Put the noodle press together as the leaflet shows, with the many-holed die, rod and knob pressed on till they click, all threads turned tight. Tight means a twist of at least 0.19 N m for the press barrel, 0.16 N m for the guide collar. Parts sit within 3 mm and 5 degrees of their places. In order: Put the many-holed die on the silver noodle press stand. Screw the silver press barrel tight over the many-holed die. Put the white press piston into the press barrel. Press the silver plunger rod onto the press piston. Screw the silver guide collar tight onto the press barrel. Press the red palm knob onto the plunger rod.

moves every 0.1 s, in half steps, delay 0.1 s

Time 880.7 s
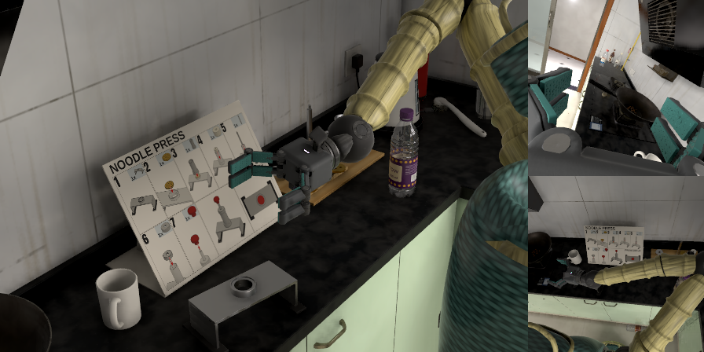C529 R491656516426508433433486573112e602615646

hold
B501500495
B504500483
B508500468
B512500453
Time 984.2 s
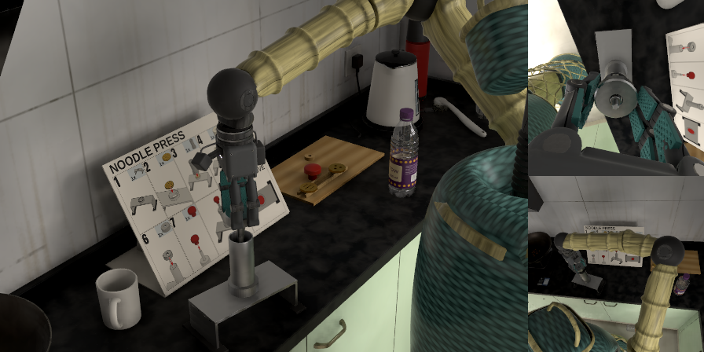C529 R483685545500600500470500595054e574605620

R501532499
R501526499
R500518500
R500512500
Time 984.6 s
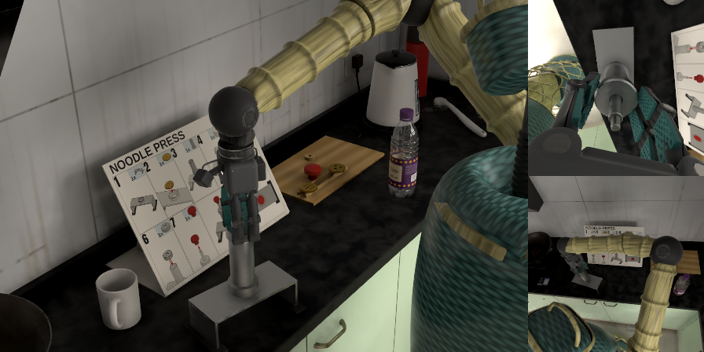C529 R483691545500600500470500595054e572607620

R500510500
R500508500
R500506500
hold
hold
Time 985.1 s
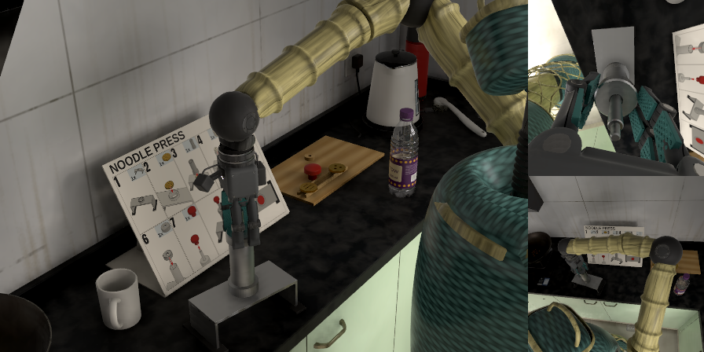C529 R483692545500600500470500595054e572607621

R501506501500544500500
R501506501500588500500e512452463
R501506501503602500500
R501506501501604499500
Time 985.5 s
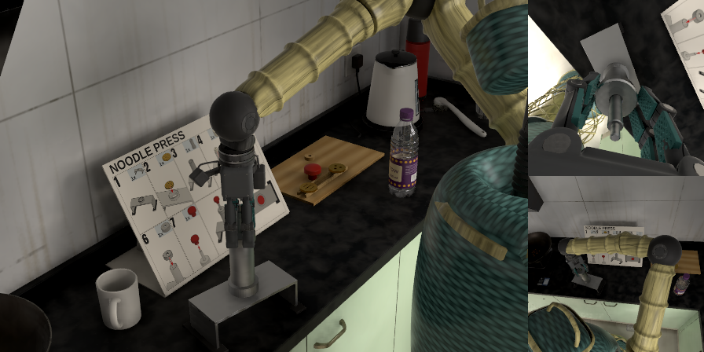C529 R483692545500600499521501598054e574599614

R500506503501604499500e514444439
R500506503503604500500
R501506504503604500500
R501506504504604499500
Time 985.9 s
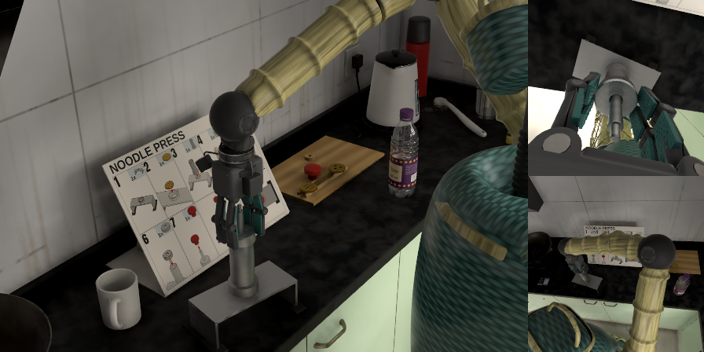C529 R483692544499600499584501554054e578586600

R501506504503604497500
R501506504503604497500e507454415
R503506506503604497500
R503506506503604497500
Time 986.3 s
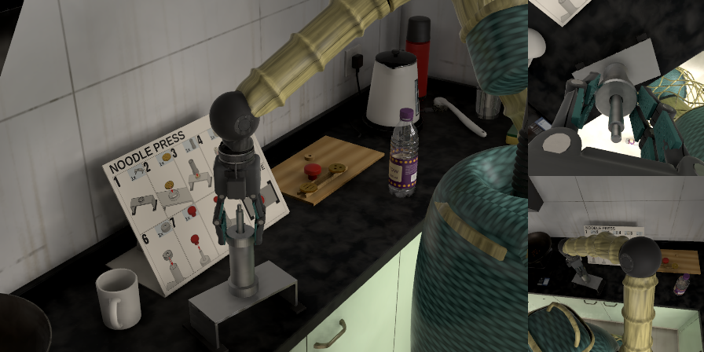C529 R483692544499600499598500478054e581575582

R503506506503606497500
R503506506503604497500
R503506506503604497500
R503506506504604499500
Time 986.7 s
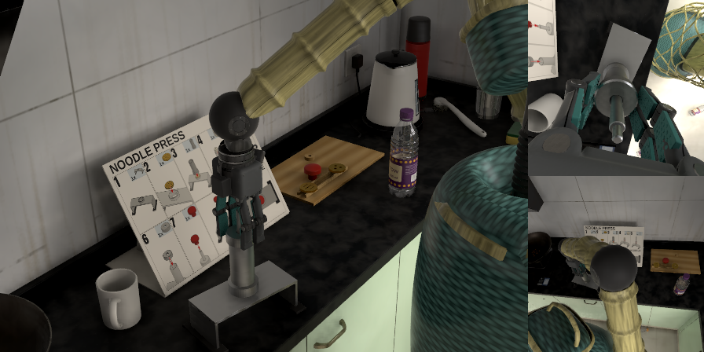C529 R483693544500600499553499415054e582569561

R503506506504600499500
R503506506503594500500e498496443
R503506506503590500500e499500484
R503506506501590499500e496500487
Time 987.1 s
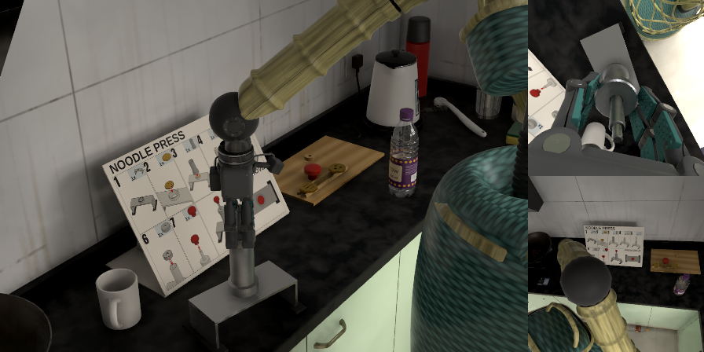C529 R483693544500600499484499401054e582567549

R503506506501590499500e496500493
R503506506501590499500e497502500
R503506506501592499500e497502494
R504506504501590499500e497502497
